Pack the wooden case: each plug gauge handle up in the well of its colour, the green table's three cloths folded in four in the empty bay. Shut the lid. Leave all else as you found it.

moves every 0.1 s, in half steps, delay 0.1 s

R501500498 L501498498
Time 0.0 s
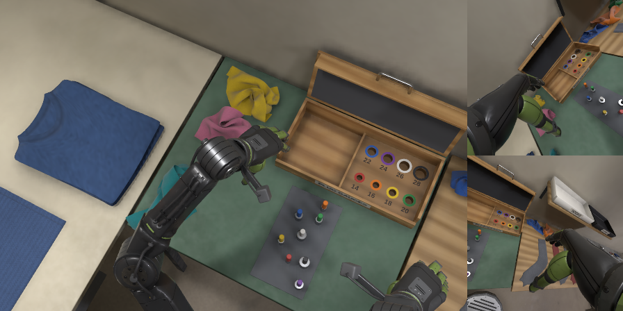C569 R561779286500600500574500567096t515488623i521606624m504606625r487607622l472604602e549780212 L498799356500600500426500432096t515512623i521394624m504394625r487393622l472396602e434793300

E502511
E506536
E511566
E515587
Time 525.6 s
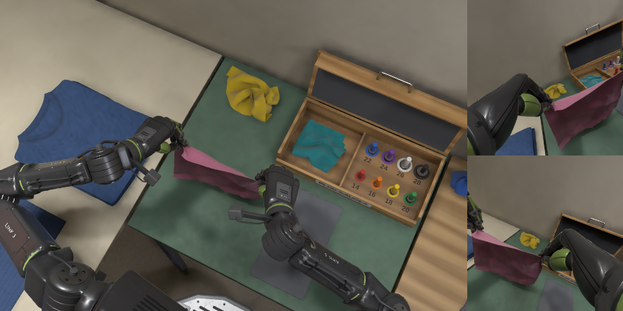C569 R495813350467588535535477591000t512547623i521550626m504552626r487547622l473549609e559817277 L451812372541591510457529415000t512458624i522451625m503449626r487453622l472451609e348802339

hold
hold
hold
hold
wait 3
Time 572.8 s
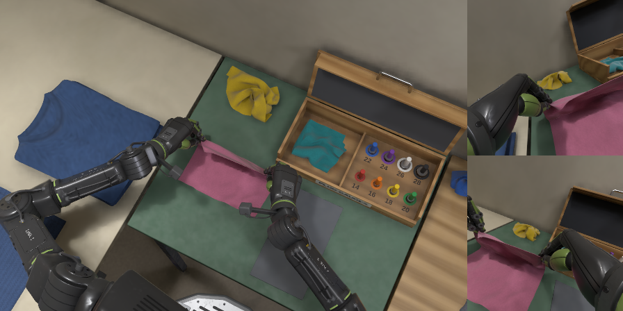C569 R500856367470584544536467587000t512549623i522551626m504553627r487547622l473549609e551838263 L457857392546587517462537415000t512457624i522451625m503448627r487453622l472451609e354824333

R482518464503502498500 L486512469
R482522466504502499500e492518474 L484516470503498498500
R483524468 L485518471
R483526468503502501500 L487520470502500499500
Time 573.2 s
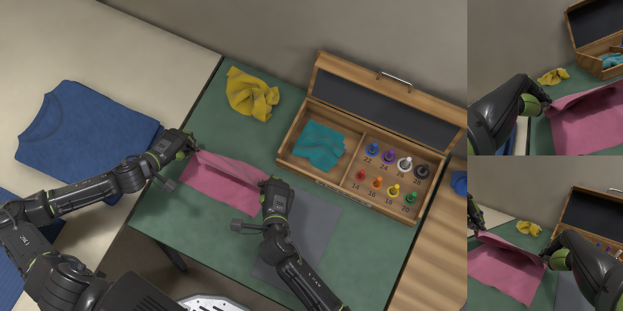C569 R496860360472583547537464586000t512549623i522551626m504553627r487547622l473549609e549843257 L453860386547586519463539416000t512457624i522451625m503448627r487453622l472451609e349825327

R484526470504502499500 L486520473504500499500
R484528470506502498500 L488522472504498499500
R485528471 L489522474503498498500
R487528475504502499500 L490522478503498498500
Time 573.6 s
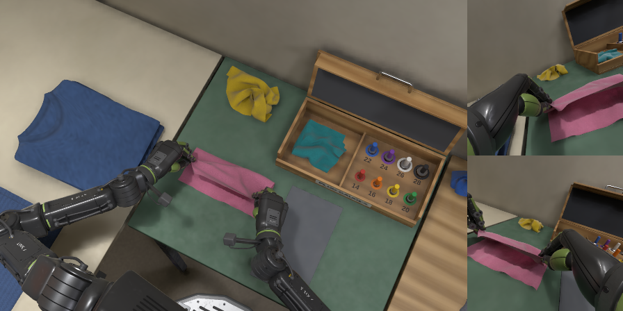C569 R493865355473582550538462584000t512549623i522551626m504553627r487547622l473549609e545847250 L450864381548585521463541417000t512457624i522451625m503448627r487453622l472451609e347828321

R491524480 L492520481
R494518485503502501500 L493516486502500499500
R497512488 L495510489502500499500
R498506494502500499500 L498504494
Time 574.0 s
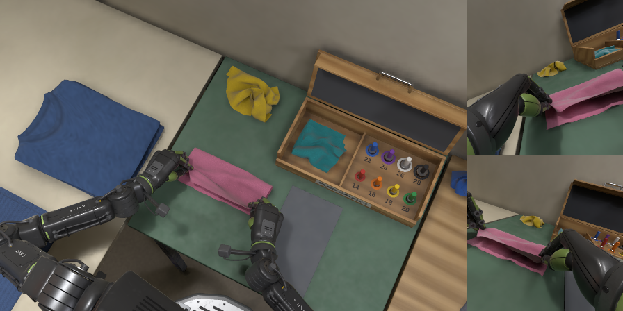C569 R490871350474581552539460583000t512549623i522551626m504553627r487547622l473549609e542851245 L448869377549584523465543417000t512457624i522451625m503448627r487453622l472451609e345830316

R501500497
hold
hold
R501498494t507526486i497481491m501489494r500502500l499502501 Lt507468483i497518491m502510494r500498500l500498500
Rt505507495i499495497m500499496r499510501l499507501 L498496497t505487493i499500499m501499497r500492500l499491501
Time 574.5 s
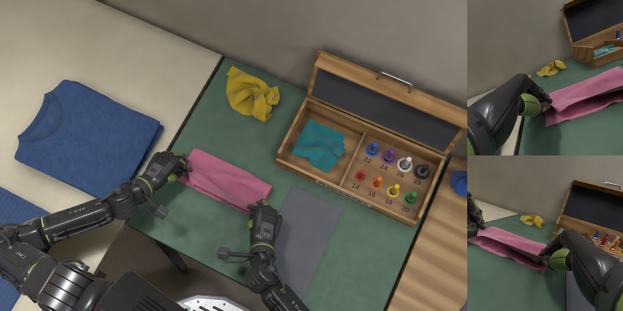C569 R490873349474581553539459582000t512549623i522551626m504553627r487547622l473549609e541851244 L448870376549584524465544417000t512457624i522451625m503448627r487453622l472451609e345831315

R500498493t503484501i500512500m500511498r500515501l498517501 L495496493t504510499i499487500m500486500r499482501l499483501
R499498491t503478502i500517500m499514499r500516500l500518500 L494496495t503518500i500482501m500488499r500482500l500481500
R498498489t504473503i499518501m500513500r501510499 L494496495502500499500t504522501i499482500m500486499l501488499
R498498489t501484501i499512499m500508500r501508499l501507499 L494496495t501514501m500493499r501493499l501493499
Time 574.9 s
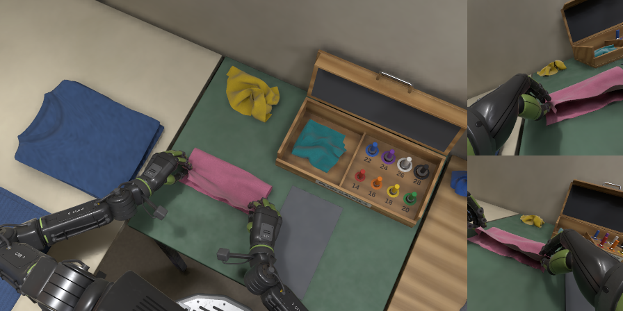C569 R490873348474581553539459582007t514538623i522559625m504562625r487560622l471563610e541851243 L447870376549584524465544417009t514463623i521441625m504437626r487438622l471436610e344830314

R499498491t500494500i499504500m500503500r500506500l501504500 L494496495t500504501i500496500l501497500
R500498493t499500500e506496498 L495496493
R500496493501500502500 L497496495
R501496494t500501500i500499500 L498498497501500502500t500499500i500501500
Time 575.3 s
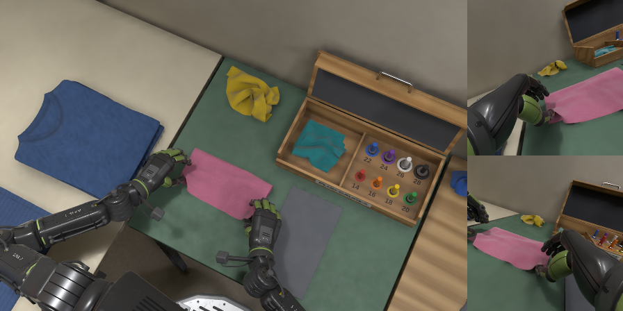C569 R489873347474581553539459582031t515523624i521570626m504569625r487569622l472571610e542851242 L445870375550583524466544417031t515476625i521430626m504431625r488431621l472429609e343830313

R499498496t500501500
Lm500501500
hold
hold
R505496494 L494494499
